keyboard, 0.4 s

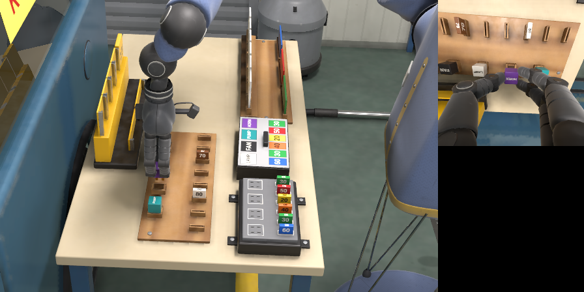R -106 979 1268, -1 100 0, -3 0 -100, 21, tips 0 -22 175, 15 22 177, -15 22 178. Camera 1067, 2 59 81, 100 -3 0

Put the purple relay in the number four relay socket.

> d72 r26 s5 x15
